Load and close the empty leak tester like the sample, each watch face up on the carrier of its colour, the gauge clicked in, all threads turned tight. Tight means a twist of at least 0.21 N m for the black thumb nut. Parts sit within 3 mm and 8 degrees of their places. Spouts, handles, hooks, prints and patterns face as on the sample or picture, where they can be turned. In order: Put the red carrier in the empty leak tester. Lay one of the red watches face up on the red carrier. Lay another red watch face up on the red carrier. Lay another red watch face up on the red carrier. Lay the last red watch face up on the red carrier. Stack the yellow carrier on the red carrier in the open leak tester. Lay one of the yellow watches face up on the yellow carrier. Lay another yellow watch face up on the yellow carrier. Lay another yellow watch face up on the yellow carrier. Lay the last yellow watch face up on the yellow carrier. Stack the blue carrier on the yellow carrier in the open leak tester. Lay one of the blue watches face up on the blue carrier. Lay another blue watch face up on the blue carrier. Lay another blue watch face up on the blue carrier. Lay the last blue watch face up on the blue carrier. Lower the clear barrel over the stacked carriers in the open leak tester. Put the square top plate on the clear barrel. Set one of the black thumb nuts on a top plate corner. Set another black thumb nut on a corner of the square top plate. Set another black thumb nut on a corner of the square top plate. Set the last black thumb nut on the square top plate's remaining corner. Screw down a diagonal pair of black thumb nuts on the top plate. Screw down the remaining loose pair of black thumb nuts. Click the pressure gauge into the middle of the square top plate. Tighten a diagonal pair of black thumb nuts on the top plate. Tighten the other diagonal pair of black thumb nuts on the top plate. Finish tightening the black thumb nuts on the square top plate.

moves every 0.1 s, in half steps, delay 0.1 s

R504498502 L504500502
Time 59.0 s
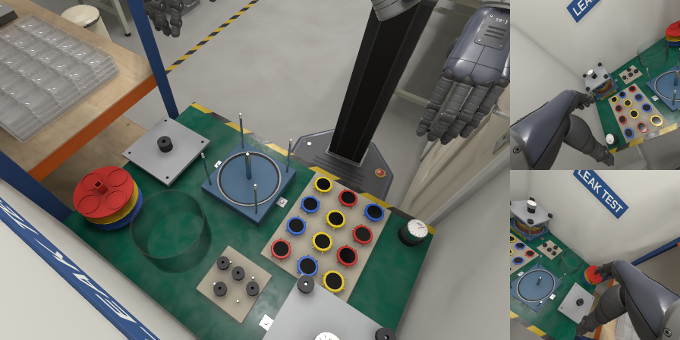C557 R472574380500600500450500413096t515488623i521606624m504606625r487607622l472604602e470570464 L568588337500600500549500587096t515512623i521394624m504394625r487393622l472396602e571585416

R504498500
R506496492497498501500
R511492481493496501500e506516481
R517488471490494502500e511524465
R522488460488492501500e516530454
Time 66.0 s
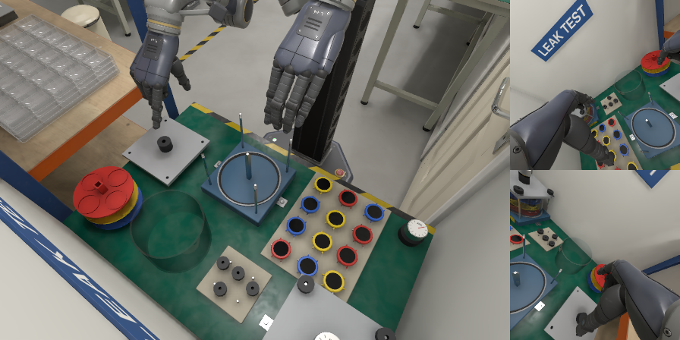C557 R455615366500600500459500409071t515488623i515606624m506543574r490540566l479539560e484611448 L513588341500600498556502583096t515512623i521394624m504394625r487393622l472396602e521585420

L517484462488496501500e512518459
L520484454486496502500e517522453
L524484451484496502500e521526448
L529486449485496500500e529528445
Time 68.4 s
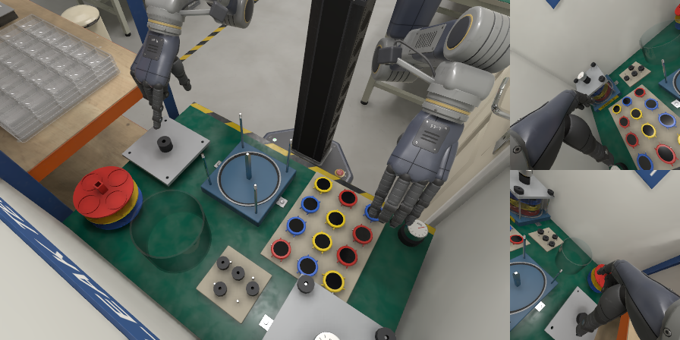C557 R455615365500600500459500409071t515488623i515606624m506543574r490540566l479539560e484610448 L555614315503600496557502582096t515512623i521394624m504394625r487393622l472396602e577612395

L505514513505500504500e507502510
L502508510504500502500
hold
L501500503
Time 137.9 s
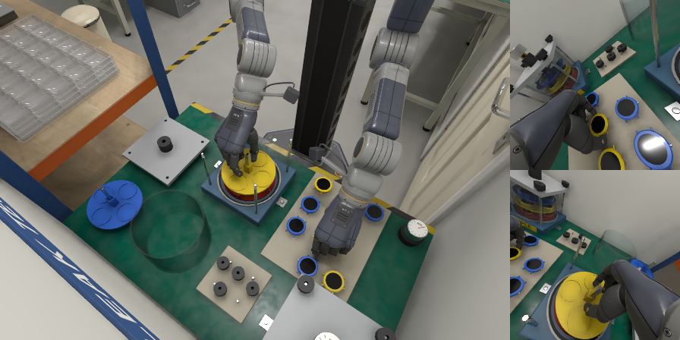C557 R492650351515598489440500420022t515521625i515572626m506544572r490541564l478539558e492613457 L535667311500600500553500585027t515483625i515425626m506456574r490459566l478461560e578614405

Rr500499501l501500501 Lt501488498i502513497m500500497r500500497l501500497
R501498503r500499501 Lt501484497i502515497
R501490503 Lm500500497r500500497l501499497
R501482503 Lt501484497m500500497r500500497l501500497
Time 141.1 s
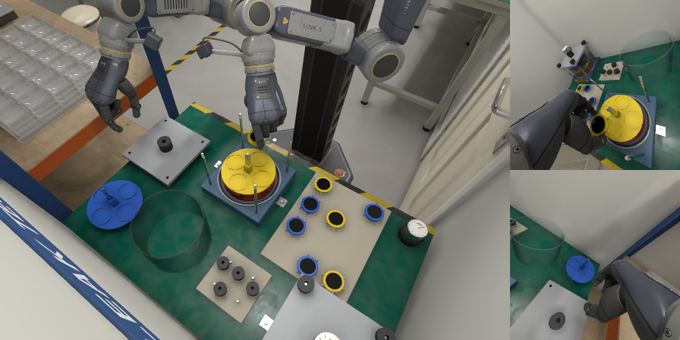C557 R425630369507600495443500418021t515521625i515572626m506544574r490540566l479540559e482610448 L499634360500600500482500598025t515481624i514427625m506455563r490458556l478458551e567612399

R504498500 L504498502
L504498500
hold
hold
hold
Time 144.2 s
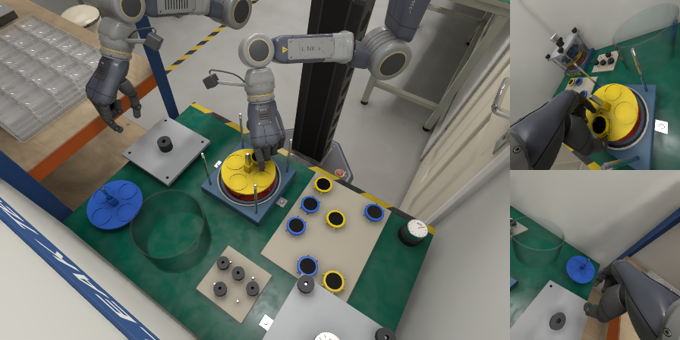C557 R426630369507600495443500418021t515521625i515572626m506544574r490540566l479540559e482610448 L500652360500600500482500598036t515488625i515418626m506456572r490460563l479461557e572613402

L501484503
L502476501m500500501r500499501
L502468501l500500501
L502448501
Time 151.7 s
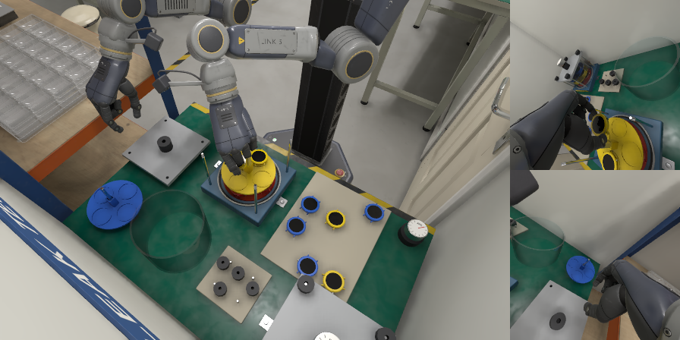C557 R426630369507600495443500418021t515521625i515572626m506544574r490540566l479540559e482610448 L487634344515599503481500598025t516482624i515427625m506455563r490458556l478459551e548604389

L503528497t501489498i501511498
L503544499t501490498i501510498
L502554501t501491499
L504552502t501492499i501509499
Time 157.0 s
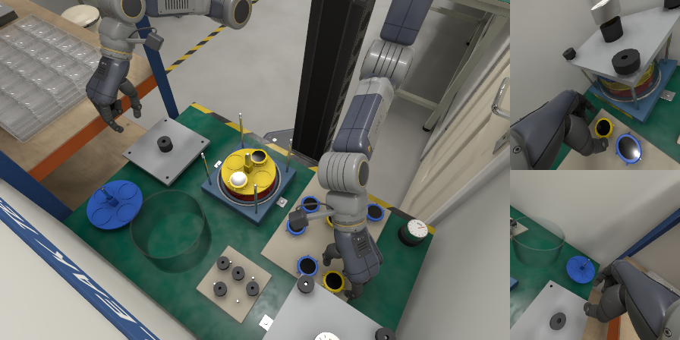C557 R426630369507600495443500418021t515521625i515572626m506544574r490540566l479540559e482610448 L539660290488599493452500588035t515488624i515418625m506456574r490460566l478461559e568610388

hold
L498498504
hold
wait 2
L501508503t500497500i500503500
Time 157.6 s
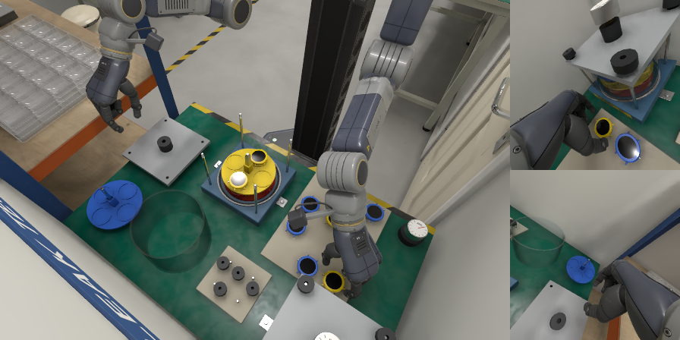C557 R426630369507600495443500418021t515521625i515572626m506544574r490540566l479540559e482610448 L538660290488599493452500588035t515488624i515418625m506456574r490460566l478461559e568610388

L499518502t500493500i500507500m500500497r500500498l501500499
L499524502t500498500i500502500m500500499r500500501l501500500
L499522502m500500501r500500501
L501520503
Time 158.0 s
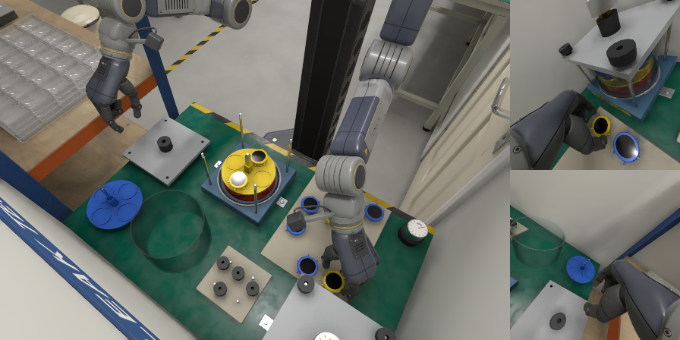C557 R426630369507600495443500418021t515521625i515572626m506544574r490540566l479540559e482610448 L538664290488599493452500588029t515484625i515423625m506456573r490460565l479460559e568610388

L501516503
hold
hold
hold
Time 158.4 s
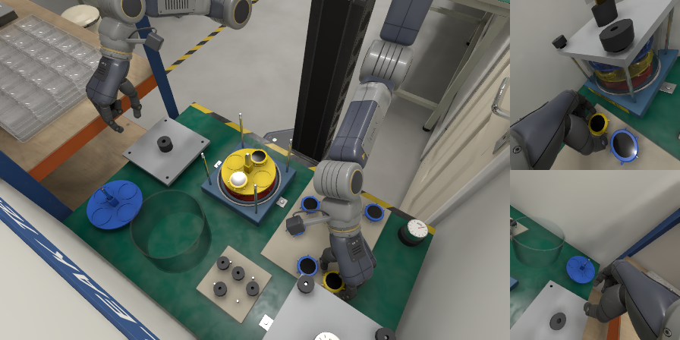C557 R426630369507600495443500418021t515521625i515572626m506544574r490540566l479540559e482610448 L538667290488599493452500588031t515485625i515421625m506456574r490460566l479461559e568610388

Lt500495500i500505500
hold
Lt500495500
Lt500500499i500501500
Lt500495499i501506499m500500499r500500499
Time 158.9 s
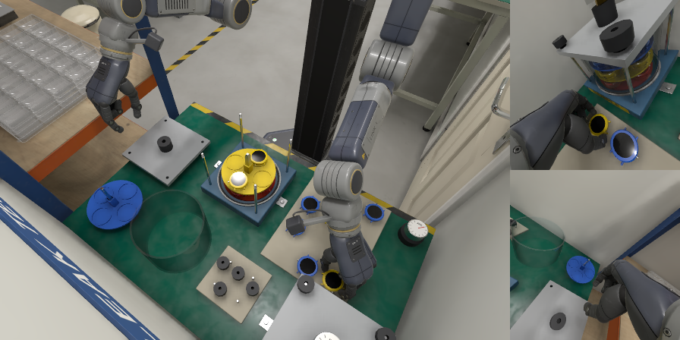C557 R426630369507600495443500418021t515521625i515572626m506544574r490540566l479540559e482610448 L538667290488599493452500588026t515482625i515424625m506456574r490460566l479461559e568610388

Lt500489498i501511498m500500497r500500497l500500497
Lt501485498i502514498
Li501513498m500500497r500500497
L502490501t501485498i501514498m500500497r500500497l501499498e505498493
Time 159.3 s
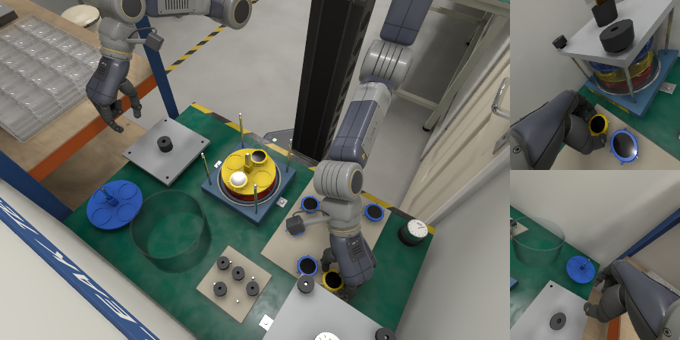C557 R426630369507600495443500418021t515521625i515572626m506544574r490540566l479540559e482610448 L538667290488599493452500588024t515481624i515426625m506456572r490460564l479460557e568610388

L502474501m500500497l501499498
L495460511500506500500m500500497r500500497l500499498
L483446528500518500500m500500497l500500498
L474444543500526500500m500500497r500499497l500500498
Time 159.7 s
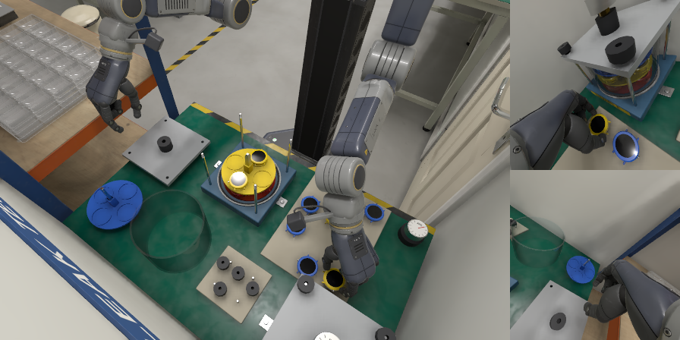C557 R426630368507600495443500418021t515521625i515572626m506544574r490540566l479540559e482610448 L538662291488599493454500589024t515480625i515426625m506456568r490460560l479459554e569610388

L470448552500532500500
L467452555500536500500m500500497r500499498l500499498
L465452554500536500500
L468454553502536501500
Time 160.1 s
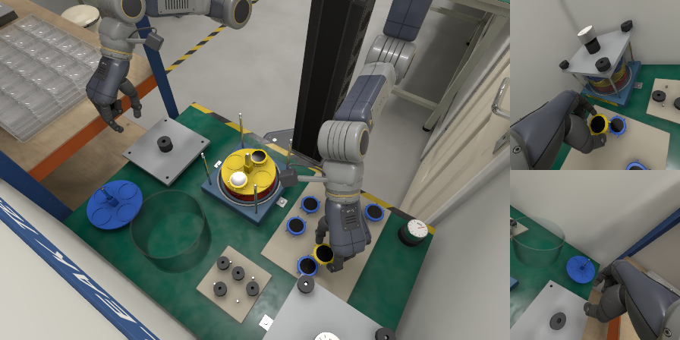C557 R426630369507600495443500418021t515521625i515572626m506544574r490540566l479540559e482610448 L531651301487599496476501597024t515480625i515426625m506456565r490459558l479459552e573612396

L467454555502536501500t502486497m500499499r499499499
L467454555500536500500
L465454554500536500500
L465454554502534501500
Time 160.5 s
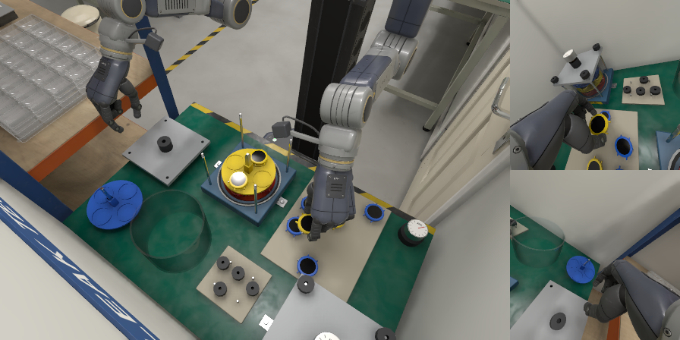C557 R426630369507600495443500418021t515521625i515572626m506544574r490540566l479540559e482610448 L523641313486599500503500600024t515480624i515426625m506455563r490458556l478458551e575613401

L467454555502534501500
L466458557500536500500
L463466558500536500500
L463474560500536500500
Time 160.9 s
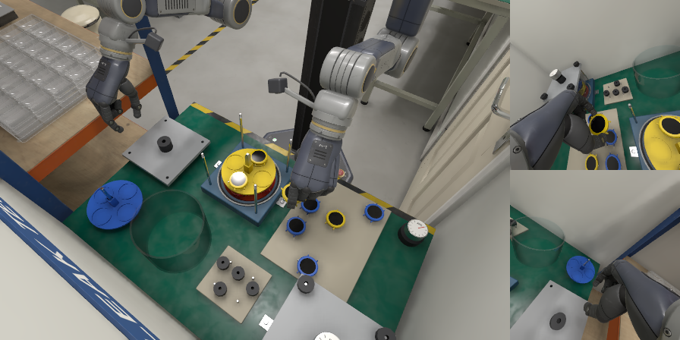C557 R426630369507600495443500418021t515521625i515572626m506544574r490540566l479540559e482610448 L516631325487599504529500596024t516480624i515426625m506455563r490458556l478458551e576613403

L462484562500536500500
L460492565502534501500
L459498567502534501500
L468514552500528500500
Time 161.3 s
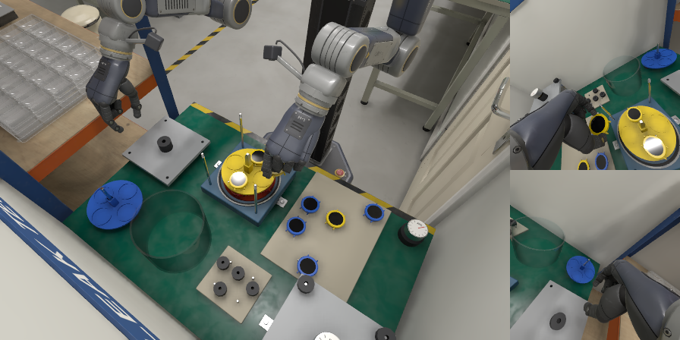C557 R426630369507600495443500418021t515521625i515572626m506544574r490540566l479540559e482610448 L507628339488599507554500584024t516480624i515426625m506455563r490458556l478458551e577613404

L483534529500516500500
L494536513t500486497r500499499
L500520504
L502506501499500502500
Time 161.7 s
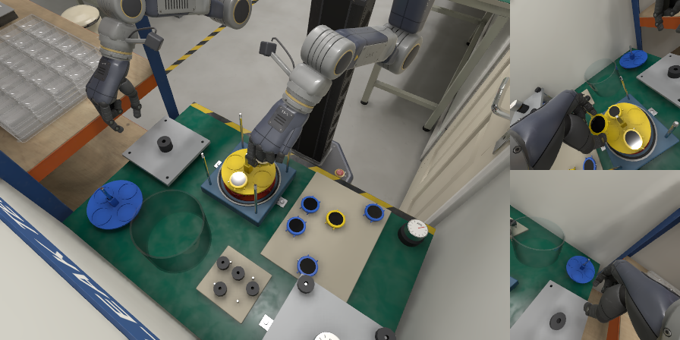C557 R426630369507600495443500418021t515521625i515572626m506544574r490540566l479540559e482610448 L502633346490599509565500576024t516480624i515426625m506455563r490458556l478458551e579614407

hold
hold
hold
hold
L500514500t501488498i502513498
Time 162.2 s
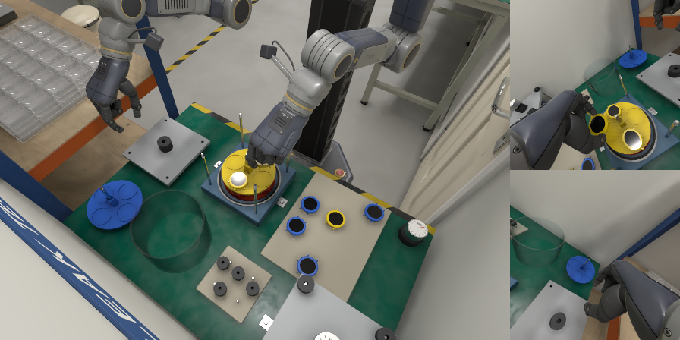C557 R426630369507600495443500418021t515521625i515572626m506544574r490540566l479540559e482610448 L502634346489599509565500576024t515480624i515426625m506455563r490457556l478458551e579614408

L500530500t501489498i502511498
L501544503t500491498i501510498
L501552503t501492499i501509498
L502554501
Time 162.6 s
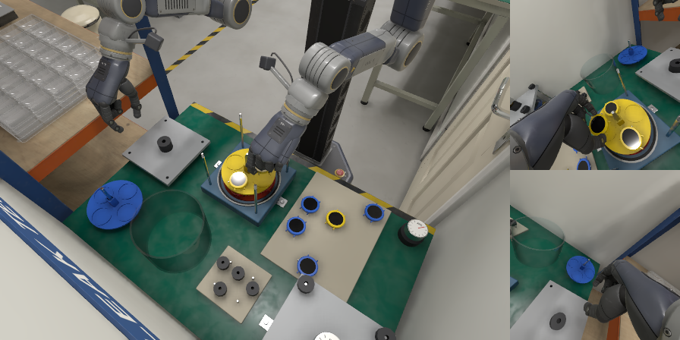C557 R426630369507600495443500418021t515521625i515572626m506544574r490540566l479540559e482610448 L501642346489599509565500576025t515481624i515426625m506455563r490457556l478458551e581614410

L502548501t501492499i501508499
L502534501i501507499
L502522501i500507499
L501512503i500507499r500500501
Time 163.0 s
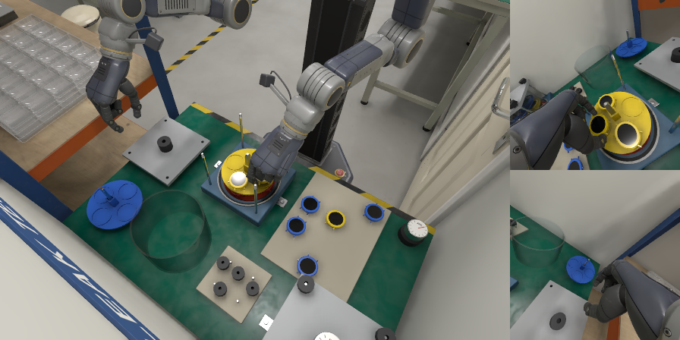C557 R426630369507600495443500418021t515521625i515572626m506544574r490540566l479540559e482610448 L502651346489599509565500576026t515481624i516426625m506455563r490457556l478458551e582614412

L501506503t501492499m500500501
hold
Ll500500501
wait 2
Lt500496500i500503500
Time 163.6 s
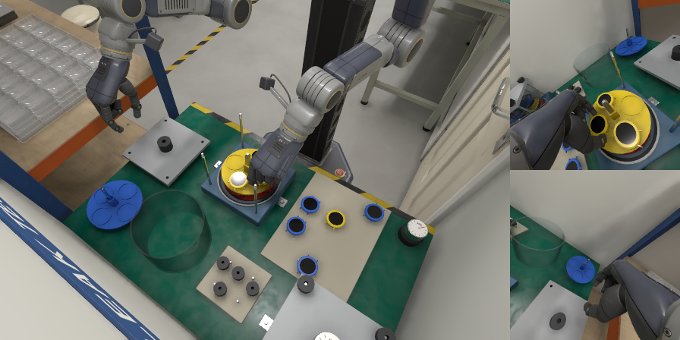C557 R426630369507600495443500418021t515521625i515572626m506544574r490540566l479540559e482610448 L502653346489599509565500576026t515481624i515426625m506455564r490457557l478458552e582613413

Lt499500500i500501500
Lt500502500i500499500
Lt500503500i500497500
Lt500504500i500496500
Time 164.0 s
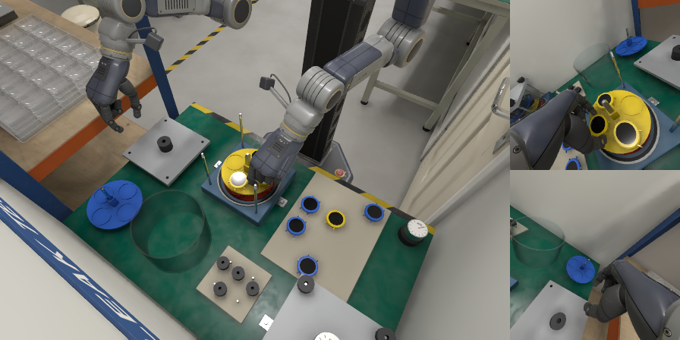C557 R426630369507600495443500418021t515521625i515572626m506544574r490540566l479540559e482610448 L502653346489599509565500576028t515483625i515424625m506455564r490457557l478458552e582613413

Lt500505500i500495500m500501503r500500502l500501501
Lm500501506r500502504l501502503
Lm500501507r500500504l500500503
Lm500500506r500502506l501501505
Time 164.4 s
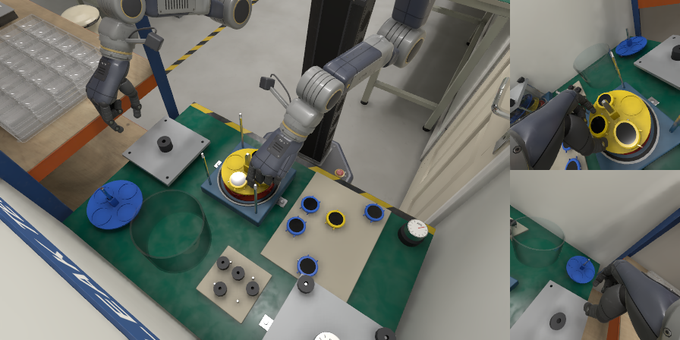C557 R426630369507600495443500418021t515521625i515572626m506544574r490540566l479540559e482610448 L502652346489599509565500576035t515488625i515419625m506456568r490459560l478460554e582613413

Lm500500504r500501505
L502496501m500500503
L502488501t500499500l500500502
L502478501r500500501
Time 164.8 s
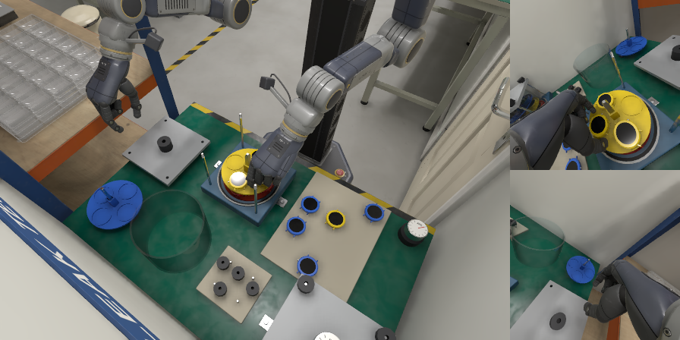C557 R426630369507600495443500418021t515521625i515572626m506544574r490540566l479540559e482610448 L502652346489599509565500576035t515488624i515419625m506457574r490460565l479461558e582613412

L502472501
L501458503
L501436503
L502418501500502500500
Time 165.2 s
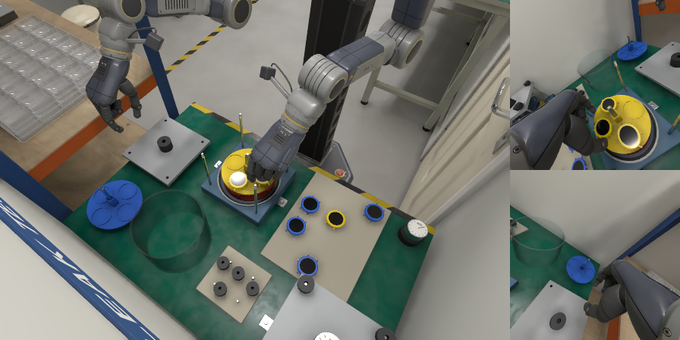C557 R426630369507600495443500418021t515521625i515572626m506544574r490540566l479540559e482610448 L502644346489599509565500576035t515488625i515419625m506457574r490460566l478460560e582614412

L507412499498504499500
L521428492495510498500
L540462483489520495500
L552492477485528494500
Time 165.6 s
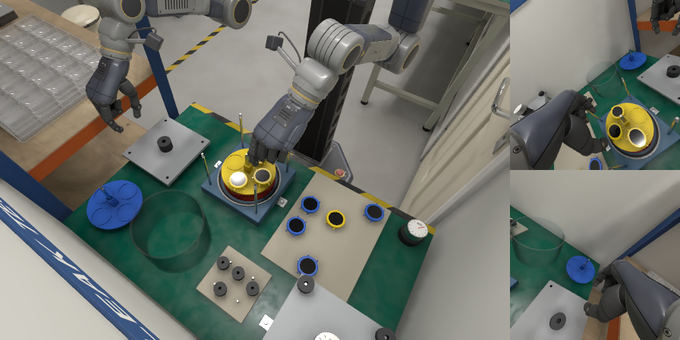C557 R426630369507600495443500418021t515521625i515572626m506544574r490540566l479540559e482610448 L505628344491599506569502572034t515488625i515419625m506457574r490460566l478460560e579614407

L555508479484530493500
L551518479483530495500
L548526480483530495500
L545534483481530494500
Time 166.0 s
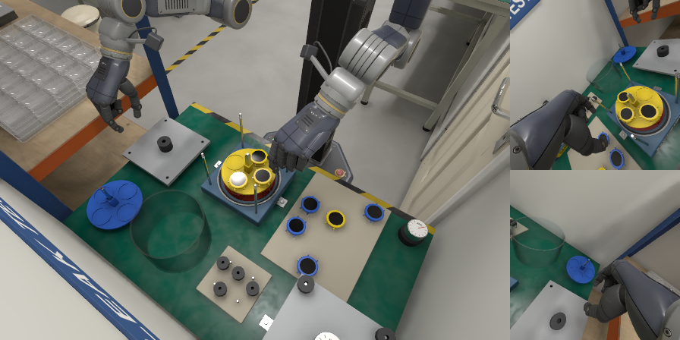C557 R426630369507600495443500418021t515521625i515572626m506544574r490540566l479540559e482610448 L516630339495600495584506554034t515488625i515419625m506457574r490460566l478460560e580614411

L542538484482530492500
L542542484484530493500
L542542484483530495500
L542542484481532494500
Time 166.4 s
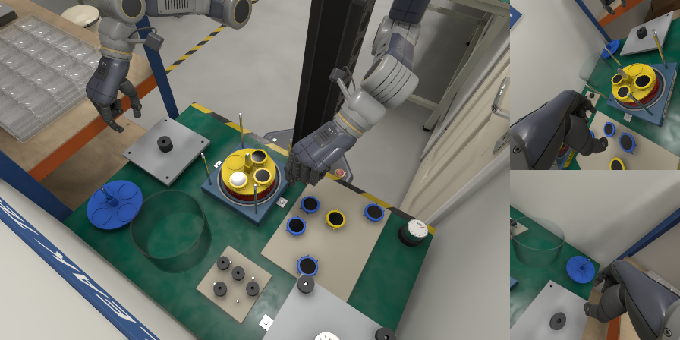C557 R426630369507600495443500418021t515521625i515572626m506544574r490540566l479540559e482610448 L526639335498598483594508533034t515488625i515419625m506457574r490460566l478460560e581613416

L542542484482532492500
L542542484482530492500
L542542484483530495500
L542540484483530495500
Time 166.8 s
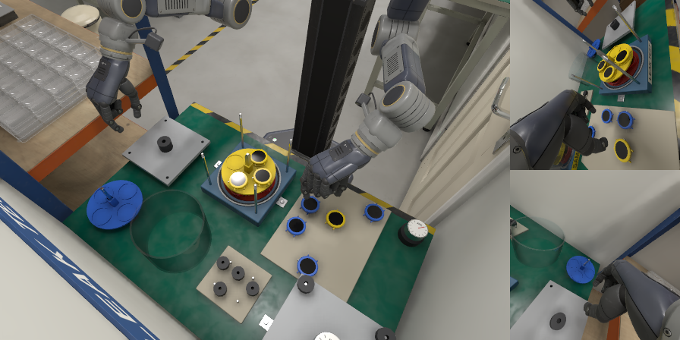C557 R426630369507600495443500418021t515521625i515572626m506544574r490540566l479540559e482610448 L535649330498595470599505509034t515488625i515419625m506457574r490460566l478460560e581613417

L542540484481530494500
L536540488485526494500
L528536491489518495500
L518526495493512497500
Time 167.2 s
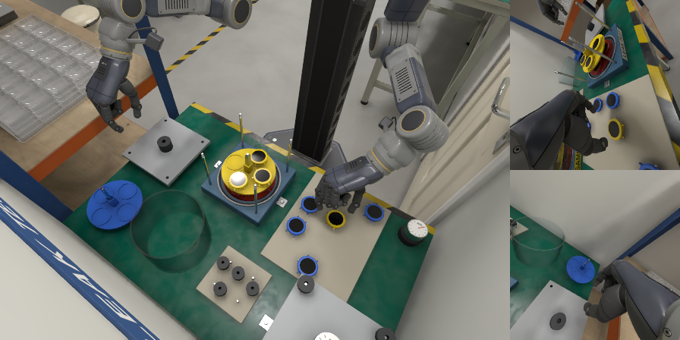C557 R426630369507600495443500418021t515521625i515572626m506544574r490540566l479540559e482610448 L543657326494592460599501489034t515488625i515419625m506457574r490460566l478460560e580613416

L507514499
L502506501
hold
hold
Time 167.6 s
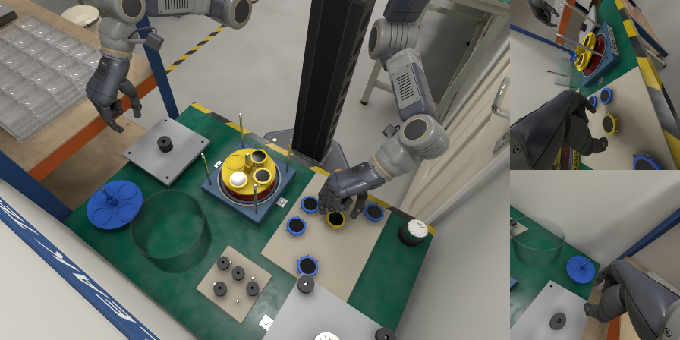C557 R426630369507600495443500418021t515521625i515572626m506544574r490540566l479540559e482610448 L544661326494591458599500485034t515488625i515419625m506457574r490460566l478460560e579613415

hold
L501508503t501498500i501503500
L501518503t501493499i501507499m500500498r500500498l501500498
L503522503t500498500i500502500m500499500r500501500l501500500
L503522503i500498500m500500501r500500501
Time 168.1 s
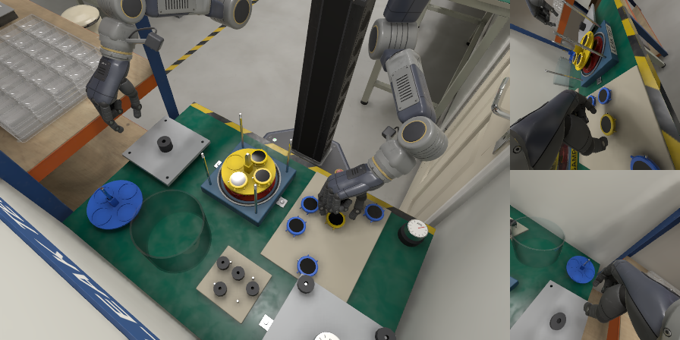C557 R426630369507600495443500418021t515521625i515572626m506544574r490540566l479540559e482610448 L544663326494591459599500485030t515485624i515423625m506457574r490460566l479460559e579613415

L501520503m500500501r500500501
L499516502t500501500i500499500
L500508500
hold
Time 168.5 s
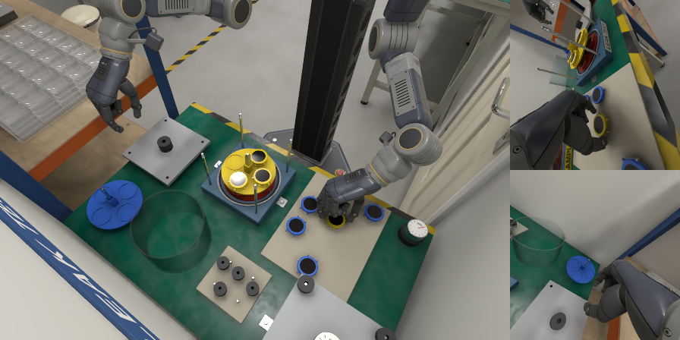C557 R426630369507600495443500418021t515521625i515572626m506544574r490540566l479540559e482610448 L544667326494591459599500485031t515485624i515421625m506456574r490460566l479460559e579613415

hold
L501500503
Lt500495500i500504500
Li500505500
Lt500495500i500505500
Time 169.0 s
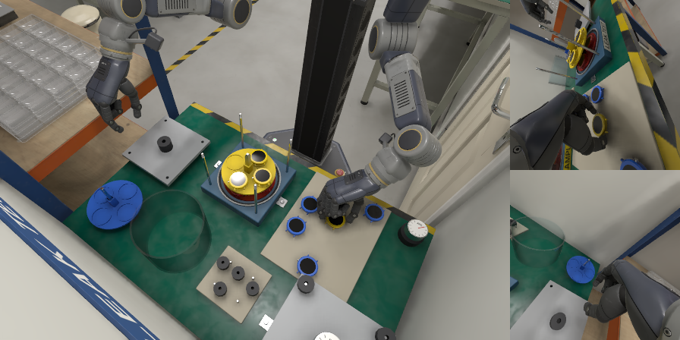C557 R426630369507600495443500418021t515521625i515572626m506544574r490540566l479540559e482610448 L544668326494591458599500485028t515483624i515423625m506456574r490460566l479460559e579613415

Lt500501500i500501500
Lt500495499i500505499r500500499
Lt501490498i501510498m500500497r500500497l500500498
L501496503t501485497i501514497
L501482503m500500497r500500497l500500497
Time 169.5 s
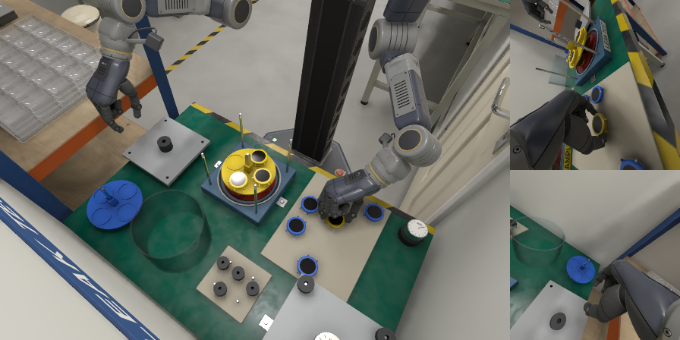C557 R426630369507600495443500418021t515521625i515572626m506544574r490540566l479540559e482610448 L544668326494591458599500485025t515481624i515426625m506456572r490460564l479460558e579613415

L497464503500498500500t501486498i502514498m500500497r500500497
L476446514500488500500i502514498m500500497r500500497l501499498
L453438527500478500500m500500497r500500497l501499498
L435436537498470499500
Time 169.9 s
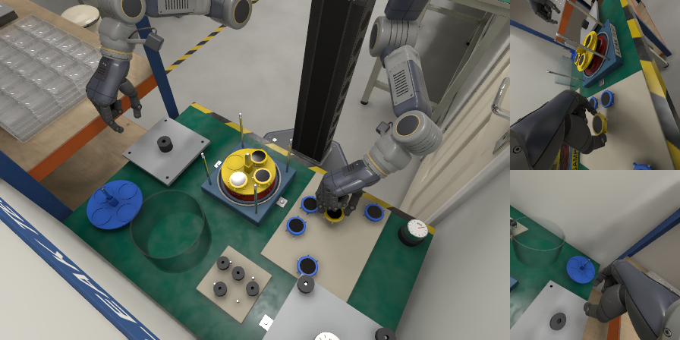C557 R426630368507600495443500418021t515521625i515572626m506544574r490540566l479540559e482610448 L541659328496591458600500491024t515481624i515426625m506456569r490460561l479460555e580613417

L427438542498466499500m500500497r500499497l500500498
L423440545500464500500
L422440542501462503500m500500497r500499498l500500498
L423440540501462503500
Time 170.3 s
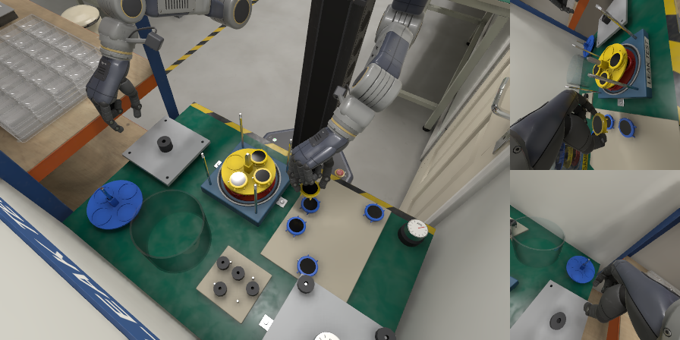C557 R426630369507600495443500418021t515521625i515572626m506544574r490540566l479540559e482610448 L525646337508591458599499517024t515481624i515426625m506456565r490459558l479459553e585612424

L423440540499462502500
L422442542500462500500m500499498r499499499l500499499
L422446542500462500500
L420458541500462500500
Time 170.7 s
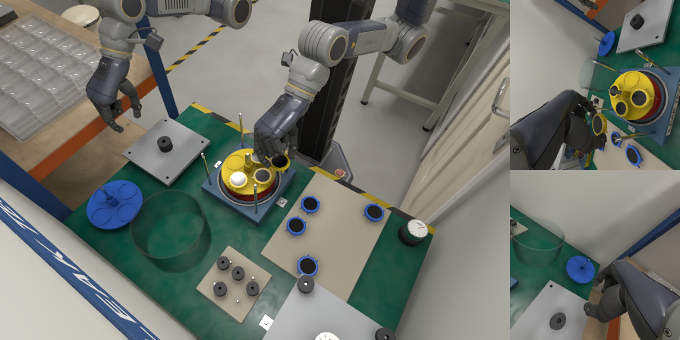C557 R426630369507600495443500418021t515521625i515572626m506544574r490540566l479540559e482610448 L508633346519591462590500543024t515481624i515426625m506456563r490458557l478459552e585613415

L417472544500462500500t500486497r500499499
L414486547499462502500e413482411
L419500545501466503500
L448522529502476501500
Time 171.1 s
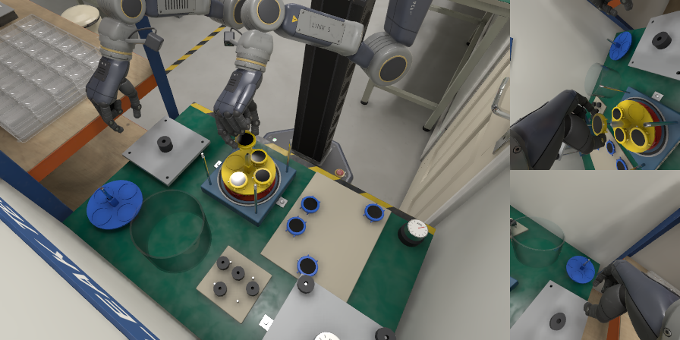C557 R426630368507600495443500418021t515521625i515572626m506544574r490540566l479540559e482610448 L490628355528590468575500566024t515480624i515426625m506455562r490458556l478458551e569612395

L476538515502488501500
L495530507
L503512503
L504504500
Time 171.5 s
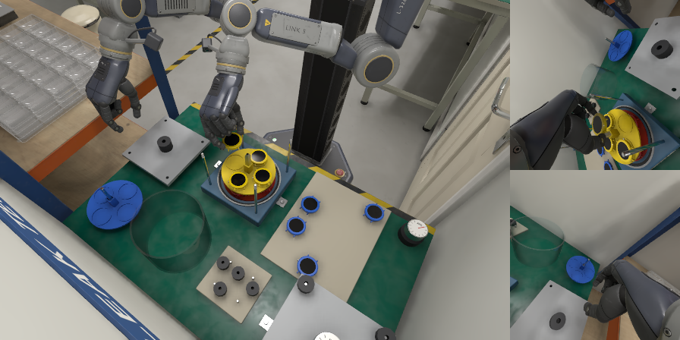C557 R426630369507600495443500418021t515521625i515572626m506544574r490540566l479540559e482610448 L484634359531591471569500572024t515480624i515426625m506455562r490458556l478458551e562609392

hold
hold
hold
hold
hold
